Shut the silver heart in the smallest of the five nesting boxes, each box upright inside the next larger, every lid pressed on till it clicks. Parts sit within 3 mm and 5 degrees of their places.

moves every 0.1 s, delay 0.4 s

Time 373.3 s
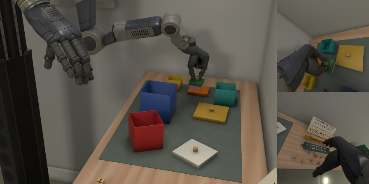C525 R461564418500600500582500443096t515488623i521606624m504606625r487607622l472604602e378560417 L553622553500600500408500462005t514469625i516443626m507455564r490458558l478459552e452592561

L483506544501497501500
L485509538501497500500
L490510525500498500500
L495509512
L497506505
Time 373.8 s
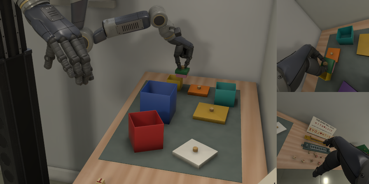C525 R461564418500600500582500443096t515488623i521606624m504606625r487607622l472604602e378560417 L543622580500600500410500457005t514469625i516443626m507455564r490458558l478459552e443592564

hold
hold
hold
hold
hold
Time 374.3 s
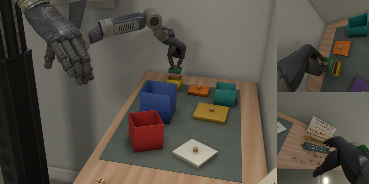C525 R461565418500600500582500443096t515488623i521606624m504606625r487607622l472604602e378560417 L539627589500600500411500455005t514469625i516443626m507455564r490458558l478459552e440592564

L500499500
hold
hold
L499500500
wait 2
L499506502499499500500
L500513502499498500500t500492498i502510497r499499499
L500518502
L499521501
L499522500
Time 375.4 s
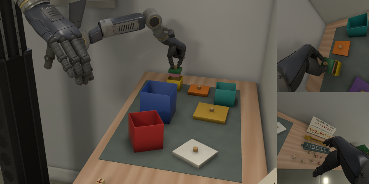C525 R461564418500600500582500443096t515488623i521606624m504606625r487607622l472604602e378560417 L539627589500600500411500455005t514469625i516443626m507455564r490458558l478459552e440592564

L499519500
L499514500
L499510500
hold
L499501501
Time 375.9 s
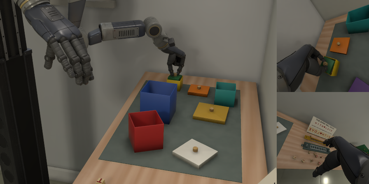C525 R461564418500600500582500443096t515488623i521606624m504606625r487607622l472604602e378560417 L539638589499600499411499454005t514469625i517443626m507455564r490458557l478458552e439592565

hold
hold
L500498501t502491498i501509497
hold
L500497501
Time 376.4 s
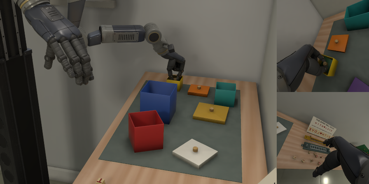C525 R461565418500600500582500443096t515488623i521606624m504606625r487607622l472604602e378560417 L539642589500600499411499454005t513469625i517443626m507455564r490458557l478458552e438592565

L499497500499499500500
L499498500499495500500
L499499501500492500500
L500501501500494500500
L499503501
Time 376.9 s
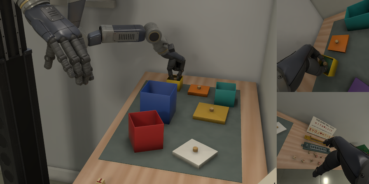C525 R461565418500600500582500443096t515488623i521606624m504606625r487607622l472604602e378560417 L539641589500600499412499453005t514469625i516443626m507455564r490458557l478458552e439592565

hold
hold
hold
L500500500
Lt502493499i501507498
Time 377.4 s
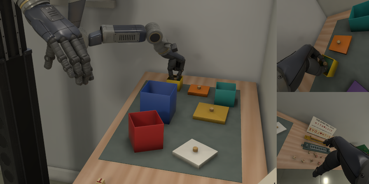C525 R461565418500600500582500443096t515488623i521606624m504606625r487607622l472604602e378560417 L539641589500600498416499446005t514469625i516443626m507455564r490458557l478458552e439592565

Lt500498499i500502499
Lt500501500i500499500
Lt500502500i500498500
Lt500503500i500497500
Lt500504500i499496500
Lt501504500i499493500m500500502r500501504l500501502
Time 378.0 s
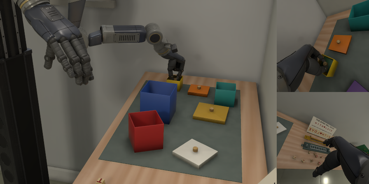C525 R461565418500600500582500443096t515488623i521606624m504606625r487607622l472604602e378560417 L539642589500600499416499446006t514470625i516443626m507455564r490458557l478458552e439592565

Lt501500500m500503505l501503503
Lt501498500m500501504l500501503
Li500499500r500500502
L499499501m500500502r500500502l500500502
L499495501r500500502
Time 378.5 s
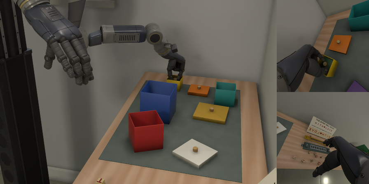C525 R461565418500600500582500443096t515488623i521606624m504606625r487607622l472604602e378560417 L539642589500600499416499446014t514474625i515435626m507456566r490459560l478460554e439592565

L499491501m499500502r500500502
L499489501m499500502r500500502l501500502
L499489501m500500502r500500502
L499493500m500500502
Lm500500502r500501501l500500501
